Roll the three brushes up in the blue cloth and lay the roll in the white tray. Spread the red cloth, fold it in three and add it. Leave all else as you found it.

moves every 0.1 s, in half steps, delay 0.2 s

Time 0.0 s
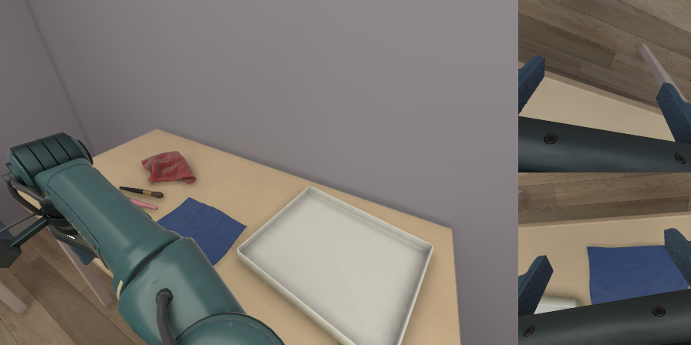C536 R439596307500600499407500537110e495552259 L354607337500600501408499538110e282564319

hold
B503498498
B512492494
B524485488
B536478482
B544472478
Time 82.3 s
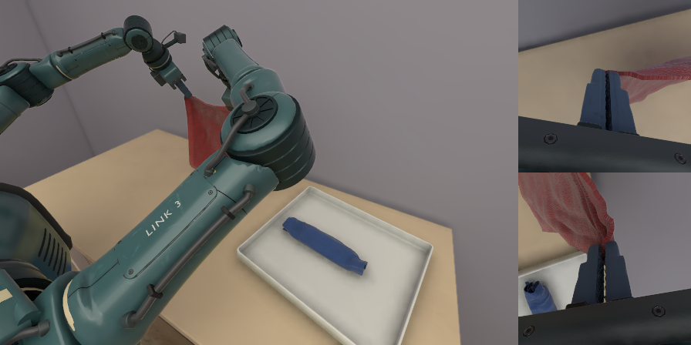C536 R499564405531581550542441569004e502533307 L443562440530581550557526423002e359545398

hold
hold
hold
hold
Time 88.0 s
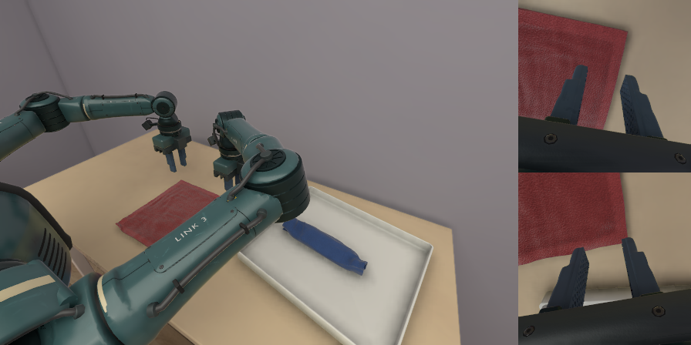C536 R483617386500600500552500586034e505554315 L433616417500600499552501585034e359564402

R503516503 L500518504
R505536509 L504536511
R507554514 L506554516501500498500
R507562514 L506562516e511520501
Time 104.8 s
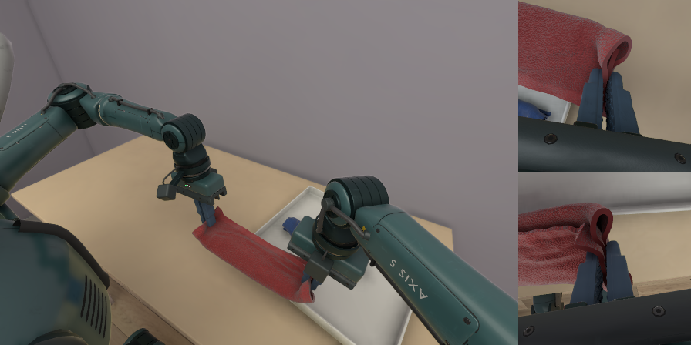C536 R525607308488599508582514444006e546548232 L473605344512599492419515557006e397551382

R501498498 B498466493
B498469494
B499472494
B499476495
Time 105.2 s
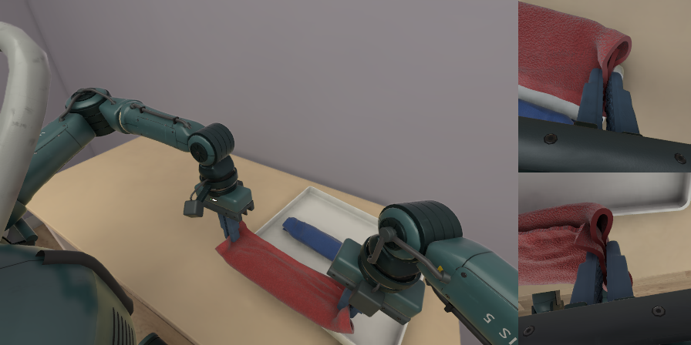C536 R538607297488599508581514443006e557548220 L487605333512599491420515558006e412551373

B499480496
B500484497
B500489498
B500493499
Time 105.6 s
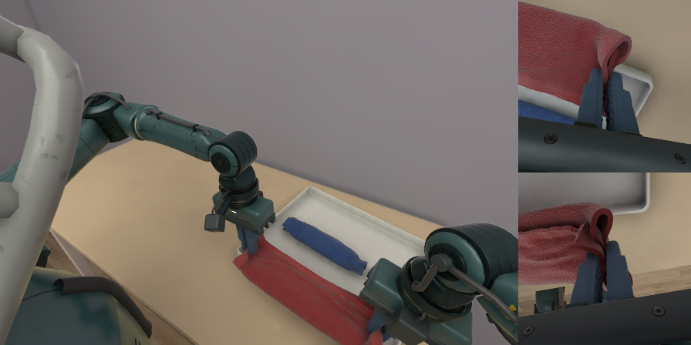C536 R547607289488599508580515442006e565548211 L496605326512599491421515559006e422551367

hold
hold
hold
hold
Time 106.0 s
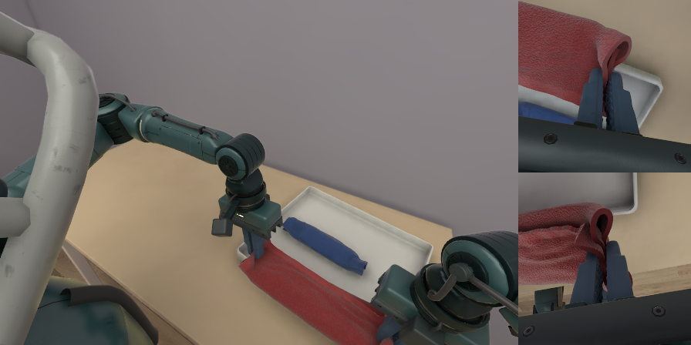C536 R549607287488599508580514441006e568548209 L498605325512599491421515560006e426551365

hold
R507510519500502500500 L509510519500502500500
R514520537500504500500 L518520541500504500500
R521530554500506500500 L526528563500506500500
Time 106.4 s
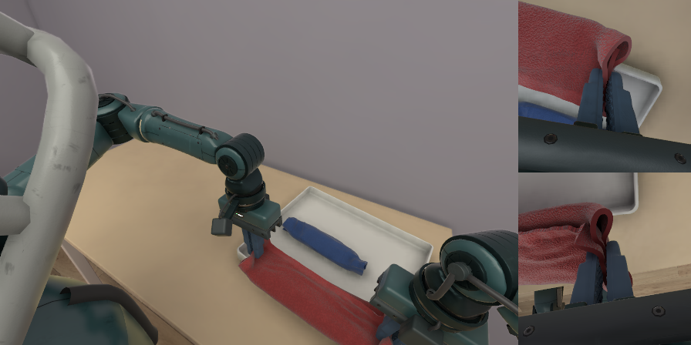C536 R549607288488599509580515441006e568548209 L499606325512599491421515560006e426551365

R525536565500508500500 L529534575502506501500
R525542566500508500500 L530538578502506501500
R522546558501506498500 L529542571502508501500
R516550538501504498500 L520548551e509522500
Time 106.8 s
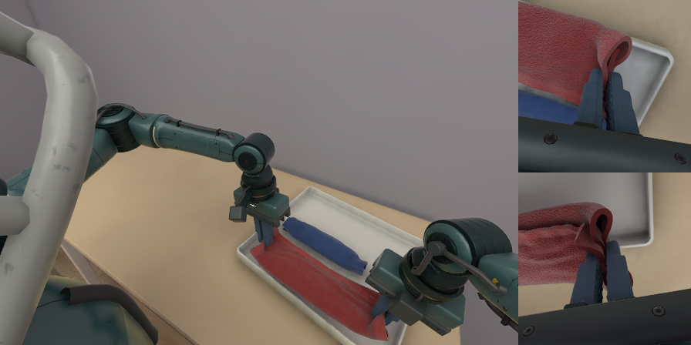C536 R554614300488599509577515438006e569547220 L505612339512599490423515563006e426557366

R509554519 L511554529
R503556508e508532517 L502558514
R503554503 L499558506
R502546501 L498552504
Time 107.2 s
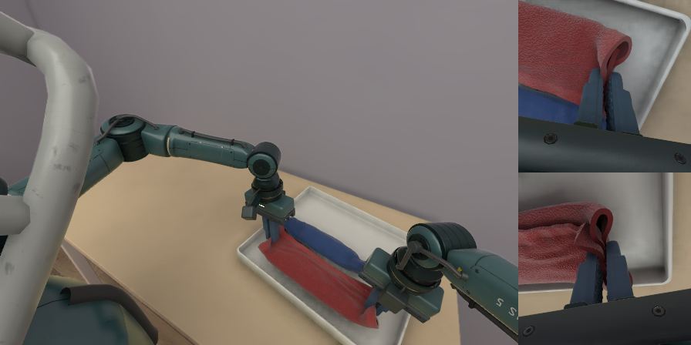C536 R556625307489599509576514436006e570549230 L509623348511599490425515565006e429563366

R500536500500502500514 L497540501502502501514
R500520500 L497522501
hold
hold
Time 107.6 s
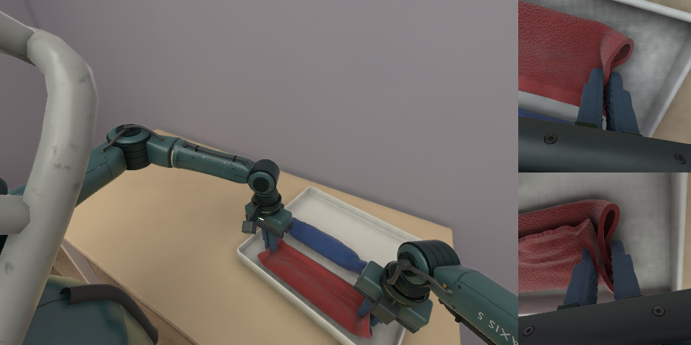C536 R556634307489599509575514436019e571555232 L509633348511599490426515565012e429568366

R500502500
hold
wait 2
R499480502 L500480500
R499458502 L500458500499500497500
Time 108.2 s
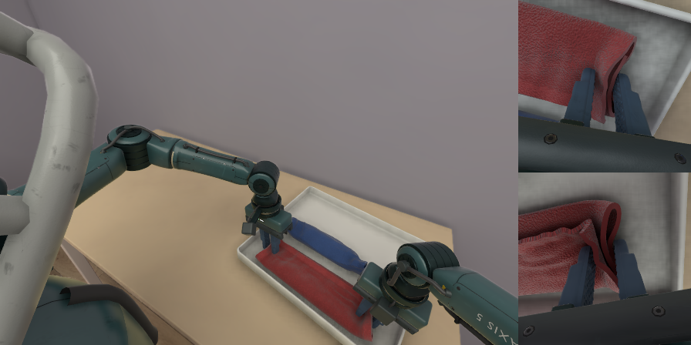C536 R556634307489599509575514435020e571555232 L509633348511599491426514565020e430569366

R502442501 L499442502
R503436497500500500540 L497436505498498499540e491464500
R510430493 L492432507
R513426491 L488426512500500500500
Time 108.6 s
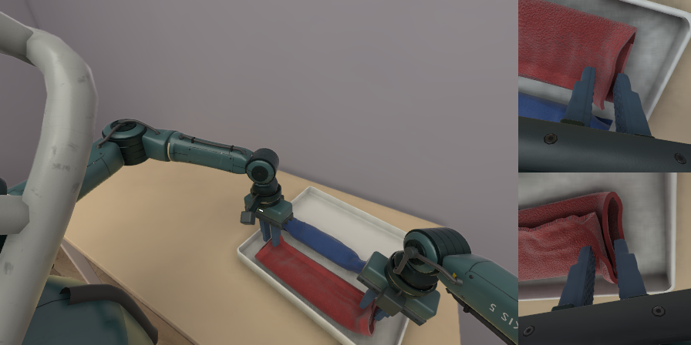C536 R557625307489599509575515435020e571552230 L508623348512599490426516565020e428566366

R517422486 L484420515
R521418483e491474476 L481418518
R521418483e489472480 L478418519
R519422482 L481422518
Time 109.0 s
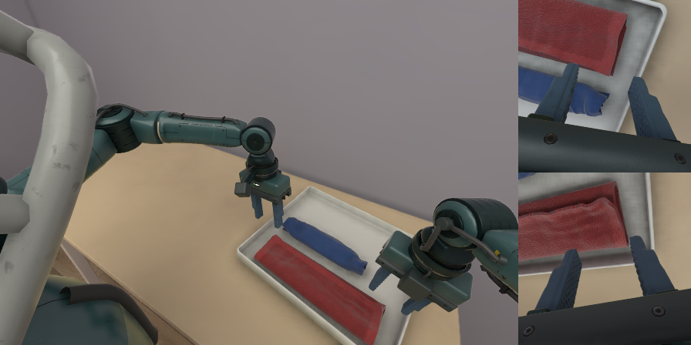C536 R560608304489599510575515436053e570548225 L505607351512599490426516565055e425558366

R516438485 L484438515
R511456490 L489456510e491476496
R506480496 L495478506
hold
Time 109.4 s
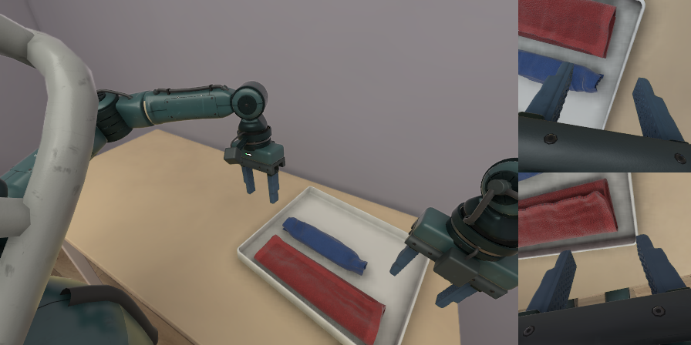C536 R563593301489599510575515436060e568543221 L501592354512599490426516565060e421551366

hold
R500500500
hold
hold
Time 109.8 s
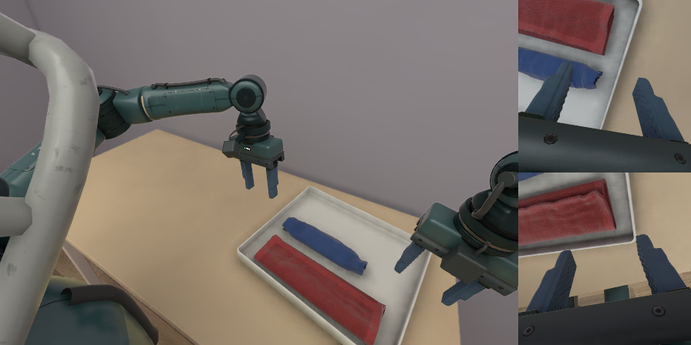C536 R564591301488599509575515436060e568543221 L501590355512599490426516565060e421549366

hold
hold
hold
hold
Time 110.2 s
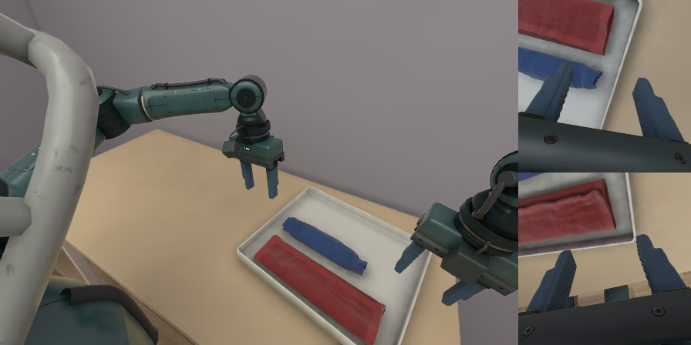C536 R564591301489599509575515436060e568543221 L501590355512599490426516565060e421549366

hold
hold
hold
hold
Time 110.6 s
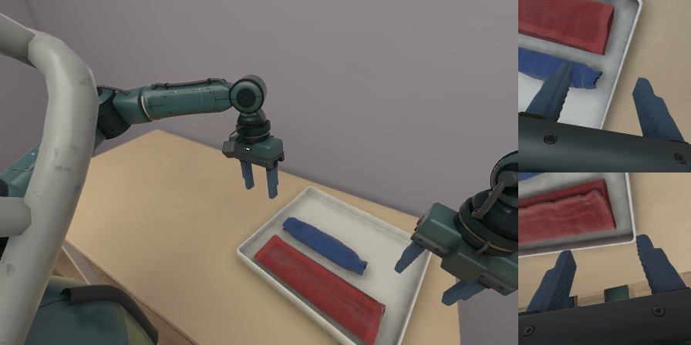C536 R564591301489599509575515436060e568543221 L501590355512599490426516565060e421549366

done
